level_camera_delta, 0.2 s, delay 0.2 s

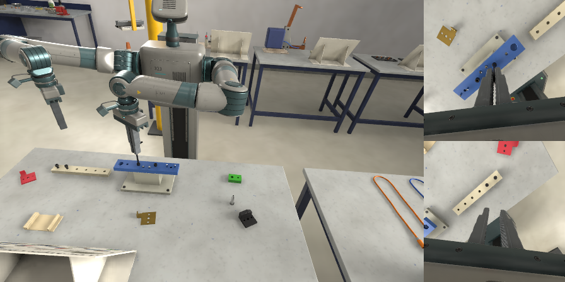R -566 517 769, 0 100 0, -64 0 77, 24. L -253 550 671, 1 100 -1, -80 1 60, 5. Base. Camera 724, 4 59 81, 100 -6 0

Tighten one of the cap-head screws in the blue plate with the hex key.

R500500500 L500493500501556500495 B500500500
